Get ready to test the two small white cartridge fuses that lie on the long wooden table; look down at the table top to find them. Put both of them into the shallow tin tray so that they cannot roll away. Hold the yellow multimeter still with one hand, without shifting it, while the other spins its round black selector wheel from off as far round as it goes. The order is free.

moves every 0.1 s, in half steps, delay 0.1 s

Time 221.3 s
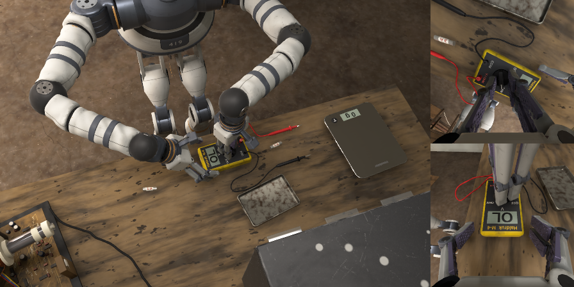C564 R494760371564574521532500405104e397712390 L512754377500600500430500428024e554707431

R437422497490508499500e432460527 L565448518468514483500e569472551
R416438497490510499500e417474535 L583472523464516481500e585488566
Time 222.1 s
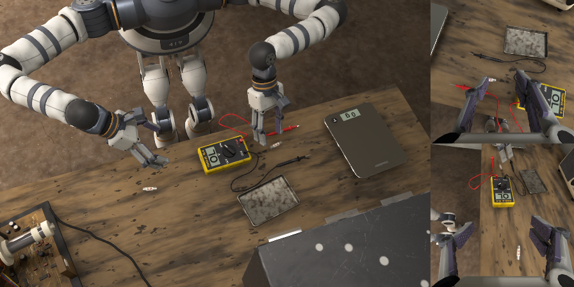C564 R459740370567574501518485403104e364708409 L544751386519584449415488448054e584711461

R447492497496504501500 L529534508482508491500
R474498497 L513518504
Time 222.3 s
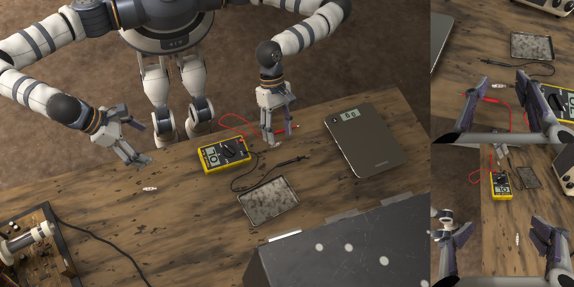C564 R452739370567574497516481403104e360709413 L548755387520579442413487453054e587714467

L504504501499502498500
hold
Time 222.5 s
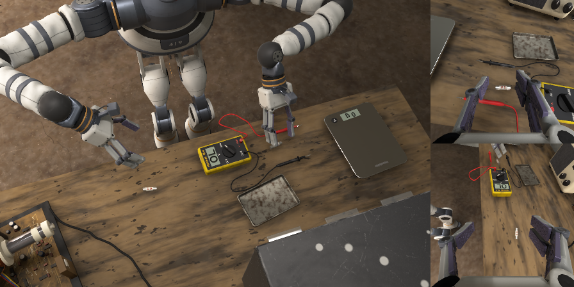C564 R450738370567574497516481403104e360709413 L549756387520577439412487454054e587714468

hold
L496520499
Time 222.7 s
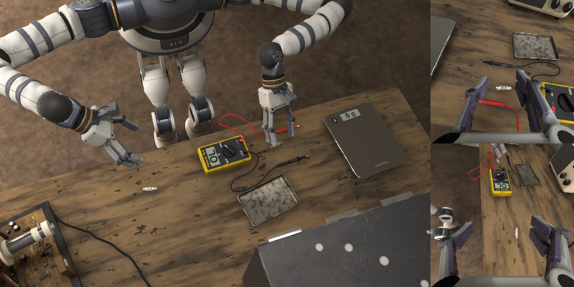C564 R450739370567574497516482403104e360709413 L549756387521577440412488455054e587714467

L495538496
L495544496
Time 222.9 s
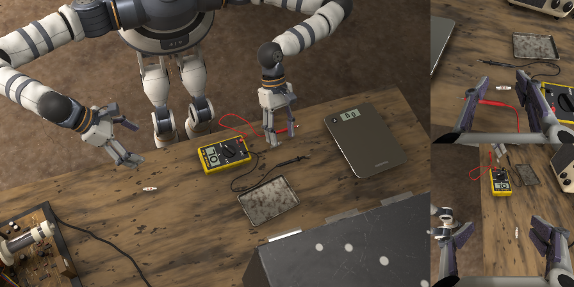C564 R450739370567574497516482403104e360709413 L549759387521577440412488454054e587715467

L497536497
R499500502 L496528499
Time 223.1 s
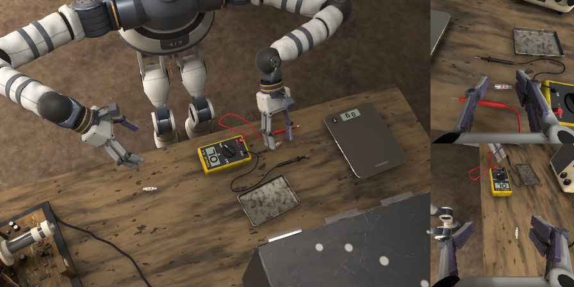C564 R450739370567574497516482403104e360709413 L548763387521577440412488454054e587717466

L498520499
hold
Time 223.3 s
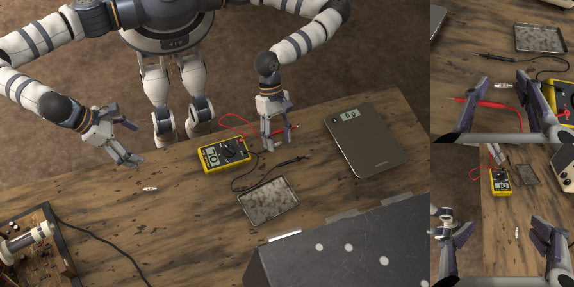C564 R450739370567574497516482403104e360709413 L548765386521577440412488454054e587717466

L499506502
hold
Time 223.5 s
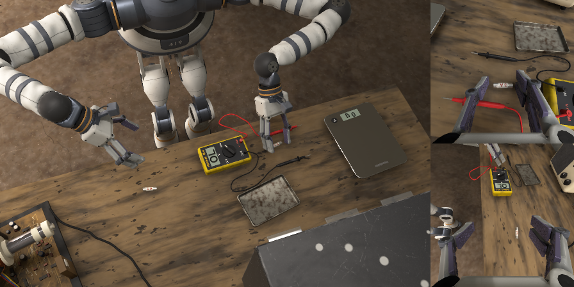C564 R450739370567574497516482403104e360709413 L548766386521577439412488455054e587717466

L499506502502500501490
L499506502502500501490
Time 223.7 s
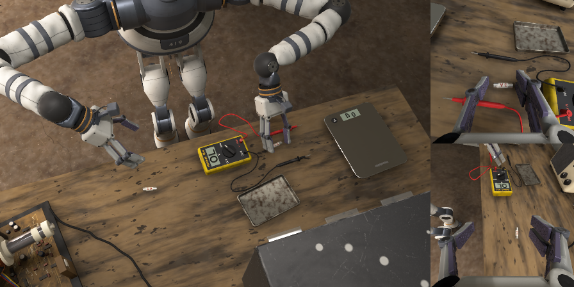C564 R450739370567574497516482403104e360709413 L548766386521577439412488455054e587717466

L499506502502500501490
hold
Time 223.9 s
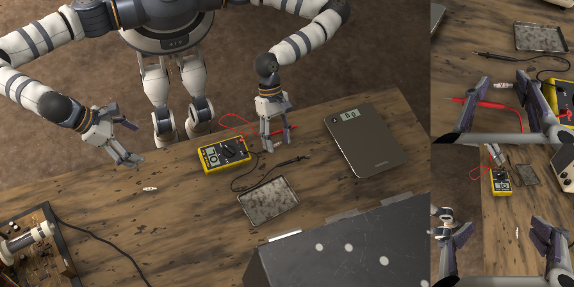C564 R450739370567574497516482403104e360709413 L547766386520577439412487455045e587717466

L505506504502500499460
L505506504502500499460
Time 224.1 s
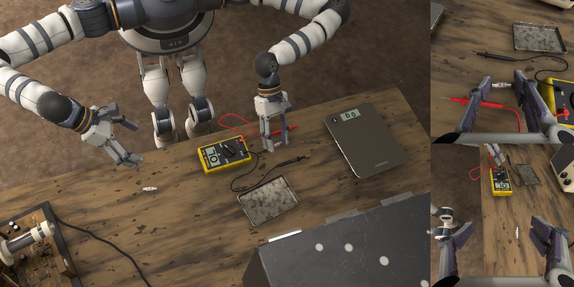C564 R450739370567574497516482403104e360709413 L547765386519576438412486455038e587717466

L508508502503500497462
hold
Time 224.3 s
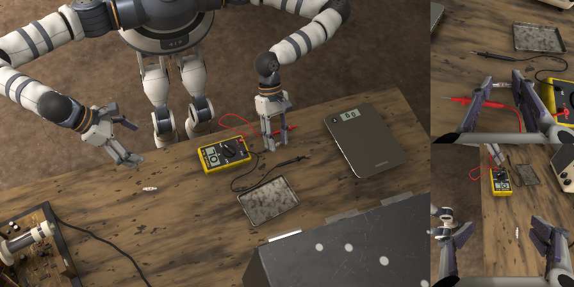C564 R450739370567574497516482403104e360709413 L547765387519576438412486455037e587717467

hold
hold
L503482497
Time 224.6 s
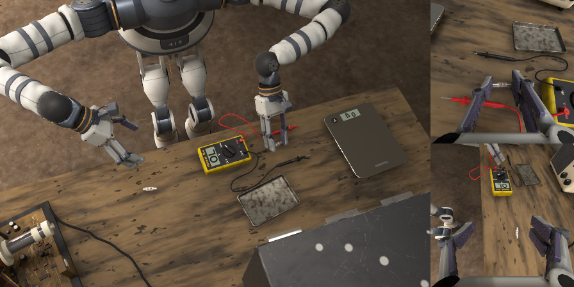C564 R450739370567574497516482403104e360709413 L547765387519577439412486455037e587717466

L503454490e493486488
L498428464
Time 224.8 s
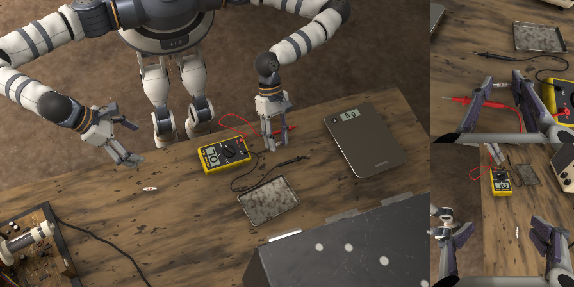C564 R450739370567574497516482403104e360709413 L548763386520577439412488455037e587716465

L495426438502498501500
L492440410
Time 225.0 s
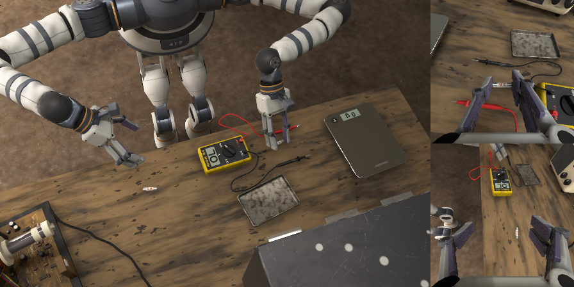C564 R450738370567574497516482403104e360709413 L548756382520577440412488455037e584713461

L492460396
L492480390e450494428
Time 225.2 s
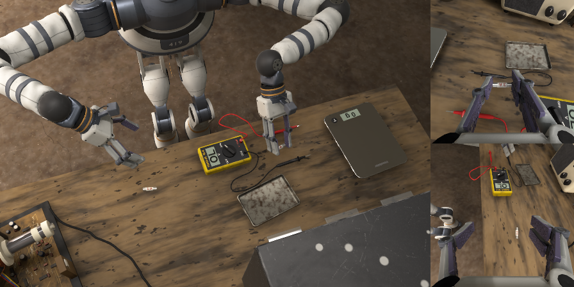C564 R450739370567574497516482403104e360709413 L547750373520578441412488454037e580710454

L492496388e447508431
L490516389498502499500e440514431
